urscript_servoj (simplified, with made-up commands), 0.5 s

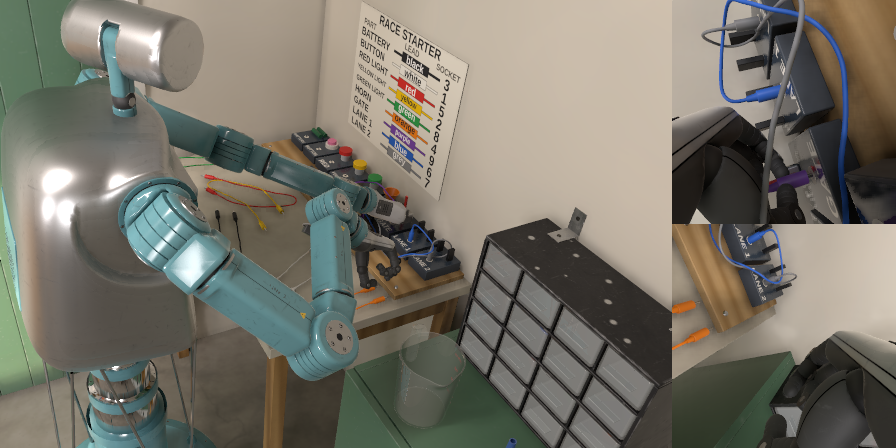R joints 50 32 -54 117 12 -103 35, 501 -199 135, 7 -42 -91, 99 16 0, 12, tips 18 28 107, 17 66 108, 6 44 75. L joints 66 0 -74 38 -7 -37 12, 735 94 64, 62 55 -55, -67 74 -1, 0, tips 16 -35 106, 19 -56 108, 6 -43 68. Torso joints 317. Base. Camera -137 -1006 994, 44 69 -58, 87 -48 9
right: servoj([0.8738, 0.5587, -0.9483, 2.0443, 0.2059, -1.7919, 0.6112])
right: rq_move(224)
right: set_thumb([0.018, 0.028, 0.107])
right: set_index([0.017, 0.066, 0.108])
right: set_middle([0.006, 0.044, 0.075])
left: servoj([1.1574, -0.0030, -1.2949, 0.6599, -0.1232, -0.6423, 0.2083])
left: rq_move(255)
left: set_thumb([0.016, -0.035, 0.106])
left: set_index([0.019, -0.056, 0.108])
left: set_middle([0.006, -0.043, 0.068])
set_torso([0.317])
set_base([0.000, 0.000, 0.0000])

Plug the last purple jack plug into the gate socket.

right: servoj([0.8763, 0.5565, -0.9477, 2.0379, 0.2077, -1.7898, 0.6088])
right: set_thumb([0.017, 0.027, 0.106])
left: servoj([1.1398, -0.0361, -1.2985, 0.5709, -0.1690, -0.5894, 0.2553])
left: set_thumb([0.020, -0.051, 0.097])
left: set_index([0.022, -0.042, 0.099])
left: set_middle([0.006, -0.043, 0.064])
set_base([0.000, 0.000, 0.0001])
